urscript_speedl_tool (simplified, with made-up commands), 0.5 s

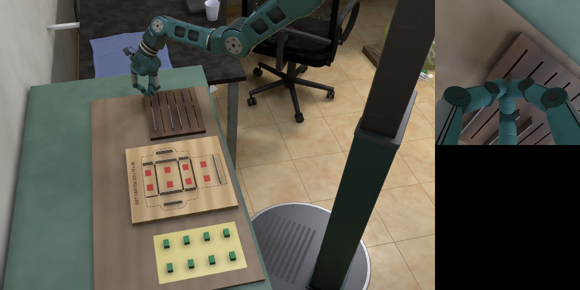R -232 945 1184, 0 100 0, 95 0 32, 0, tips 0 -9 153, 6 3 152, -6 3 151. Base. Camera 1016, 0 71 70, 100 0 0

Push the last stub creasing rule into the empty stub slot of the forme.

speedl(in_tool([-0.188, -0.045, -0.010, 0.00, 0.01, -0.69]), a=5)
rq_move(222)
set_thumb([0.000, 0.000, 0.000])
set_index([0.002, -0.002, 0.000])
set_middle([-0.003, -0.001, 0.001])
set_base([0.000, 0.000, 0.000])
